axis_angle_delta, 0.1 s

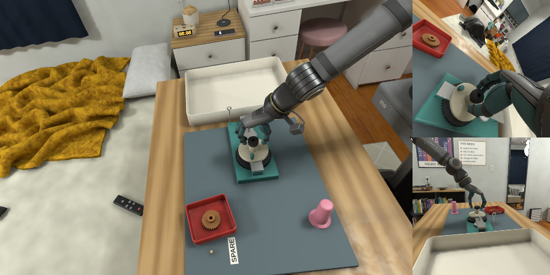R 579 51 105, -2 0 -100, 96 -30 -2, 37, tips 13 14 105, 20 64 105, 5 64 105. Base. Camera 669 484 634, 6 -66 -75, -99 7 -14

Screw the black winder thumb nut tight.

position: 0.1 0.0 0.1; rotation: 0.01 -0.02 1.00 25.9; thumb: 0.0 0.0 0.0; index: 0.0 -0.1 0.0; middle: 0.0 0.0 0.0
base: 0.0 0.0 0.0
